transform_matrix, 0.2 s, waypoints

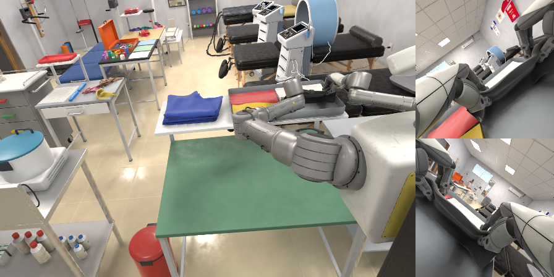R 840 -160 365, 46 8 -88, 87 14 47, 2, tips 16 37 134, 26 56 136, 2 55 137, -11 48 129. L 854 7 366, 45 -15 -88, -84 28 -47, 2, tips 17 -39 135, 25 -55 136, 10 -58 137, -12 -50 131. Base. Camera -403 500 1028, 82 -1 -57, -8 -99 -10
right matrix: -0.164 0.870 0.465 0.840 0.987 0.142 0.081 -0.160 0.005 0.472 -0.882 0.365; gripper: 0.002; thumb: 0.016 0.037 0.134; index: 0.026 0.056 0.136; middle: 0.002 0.055 0.137; ring: -0.011 0.048 0.129
left matrix: -0.318 -0.837 0.446 0.854 -0.948 0.278 -0.154 0.007 0.005 -0.472 -0.882 0.366; gripper: 0.002; thumb: 0.017 -0.039 0.135; index: 0.025 -0.055 0.136; middle: 0.010 -0.058 0.137; ring: -0.012 -0.050 0.131
base: 0.000 0.000 0.000

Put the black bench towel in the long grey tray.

right matrix: -0.164 0.881 0.443 0.828 0.987 0.145 0.076 -0.161 0.002 0.449 -0.893 0.359; gripper: 0.000; thumb: 0.021 0.074 0.117; index: 0.019 0.032 0.125; middle: 0.005 0.042 0.129; ring: -0.011 0.049 0.129
left matrix: -0.318 -0.844 0.432 0.843 -0.948 0.282 -0.146 0.010 0.002 -0.456 -0.890 0.360; gripper: 0.000; thumb: 0.022 -0.078 0.116; index: 0.020 -0.032 0.125; middle: 0.006 -0.043 0.129; ring: -0.011 -0.047 0.129
